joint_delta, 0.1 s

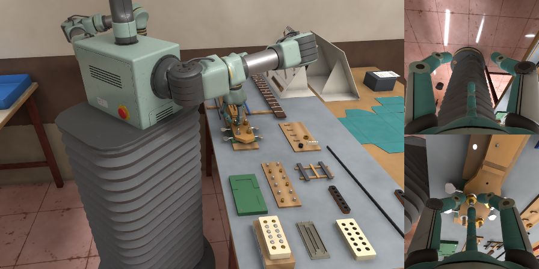R joints 99 30 -117 122 -122 82 -52, 408 -132 63, 5 -4 -100, 51 -86 6, 25, tips 0 -21 146, 18 10 146, -18 10 147. L joints 87 74 -76 122 -128 123 -4, 380 373 188, 0 -1 -100, 98 -18 0, 80, tips 0 48 147, 42 -24 146, -41 -24 146. Torso joints 371. Base. Camera -516 -736 709, 64 54 -55, 64 -77 -2

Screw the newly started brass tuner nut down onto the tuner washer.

R538482448499536439171500t500500500i500500500m500500500 L500500500500500500500499t500500500i500500500m500500500 B500500500
